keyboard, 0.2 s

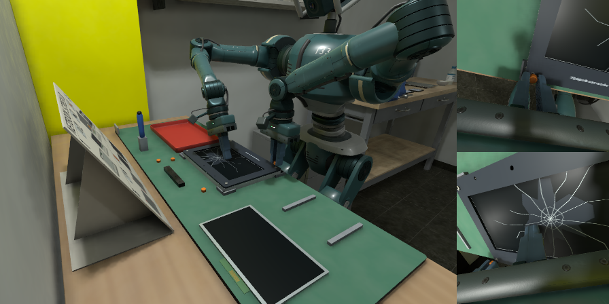R 3 354 757, 23 90 -36, -49 43 76, 0. L 148 337 694, 1 100 0, -55 0 84, 12. Base. Camera 392, 1 41 91, 100 -2 0

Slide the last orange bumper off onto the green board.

L> a11 r1 s6 x11
